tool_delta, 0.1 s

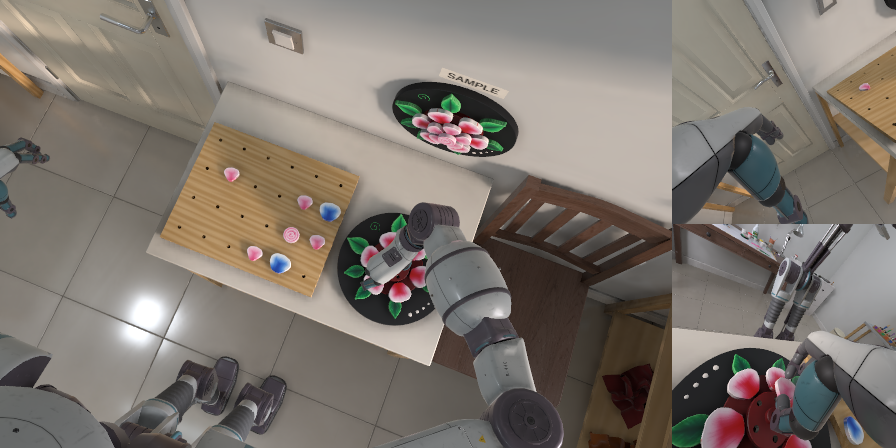R 126 1344 191, 0 100 1, -85 1 -52, 18, tips 25 32 134, 25 83 136, 9 56 78. L -701 1176 370, 0 100 1, -36 1 -93, 119, tips 22 14 152, 30 -130 154, 6 -130 154. Base. Camera 1412, 0 97 23, 100 0 0

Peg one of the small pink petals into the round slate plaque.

R501499503501501499485t499507498i501492497m500500500 L500500500
